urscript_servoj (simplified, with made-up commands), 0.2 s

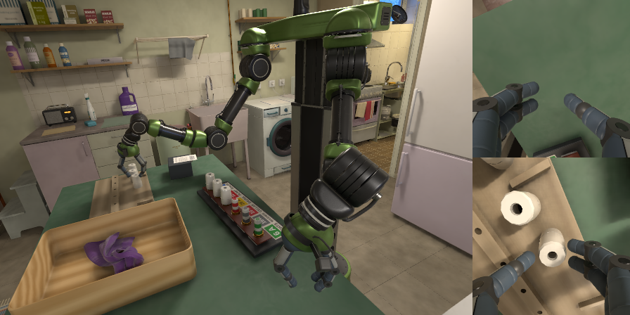R joints 15 32 86 -12 -79 -163, 673 -406 76, -1 0 -100, -83 56 1, 39, tips 0 -28 146, 12 28 147, -12 28 147. L joints 33 34 90 39 -104 125, 599 471 114, 0 0 -100, 77 -63 0, 30, tips 0 24 145, 12 -23 147, -12 -23 147. Torso joints 593. Base. Camera 902 685 529, -55 -74 -38, -78 62 -7
right: servoj([0.2679, 0.5574, 1.4929, -0.2117, -1.3861, -2.8446])
right: rq_move(176)
right: set_thumb([0.000, -0.028, 0.146])
right: set_index([0.012, 0.028, 0.147])
right: set_middle([-0.012, 0.028, 0.147])
left: servoj([0.5691, 0.5859, 1.5627, 0.6848, -1.8231, 2.1739])
left: rq_move(194)
left: set_thumb([0.000, 0.024, 0.145])
left: set_index([0.012, -0.023, 0.147])
left: set_middle([-0.012, -0.023, 0.147])
set_torso([0.593])
set_base([0.000, 0.000, 0.0000])

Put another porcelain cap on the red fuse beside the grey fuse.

right: servoj([0.2674, 0.5481, 1.4815, -0.2128, -1.3644, -2.8395])
right: rq_move(187)
right: set_thumb([0.000, -0.024, 0.145])
right: set_index([0.012, 0.025, 0.146])
right: set_middle([-0.012, 0.025, 0.146])
left: set_thumb([0.000, 0.024, 0.146])
